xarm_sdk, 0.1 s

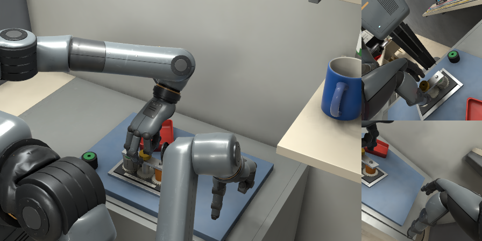R 435 -336 120, 0 0 -100, 100 -6 0, 96, tips 17 -13 122, 29 106 123, 6 107 125, -13 40 67. L 497 -96 105, 1 -1 -100, 98 -20 1, 47, tips 17 -14 124, 26 -78 125, 6 -77 124, -13 -40 67. Camera -315 -601 885, 72 37 -59, 46 -89 1
right.set_servo_cartesian([435.4, -335.8, 120.4, 180.0, 0.0, 86.3])
right.set_gripper_position(850)
right.move_thumb(16.8, -12.9, 121.8)
right.move_index(29.1, 106.0, 123.5)
right.move_middle(5.6, 107.0, 124.6)
right.move_ring(-13.1, 39.9, 67.0)
left.set_servo_cartesian([496.6, -95.8, 105.2, 179.5, 0.2, 78.4])
left.set_gripper_position(415)
left.move_thumb(17.0, -13.7, 124.1)
left.move_index(26.3, -77.6, 124.9)
left.move_middle(5.6, -76.7, 124.5)
left.move_ring(-13.1, -40.2, 66.7)

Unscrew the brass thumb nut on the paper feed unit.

right.set_servo_cartesian([435.2, -335.8, 120.5, 180.0, 0.0, 86.3])
right.move_thumb(16.8, -12.7, 121.9)
right.move_ring(-12.9, 39.9, 66.9)
left.set_servo_cartesian([495.8, -95.9, 102.1, 179.5, 0.3, 78.5])
left.set_gripper_position(247)
left.move_thumb(17.0, -22.7, 124.1)
left.move_index(25.3, -64.5, 124.9)
left.move_middle(5.6, -64.7, 124.5)
left.move_ring(-13.1, -40.2, 66.8)
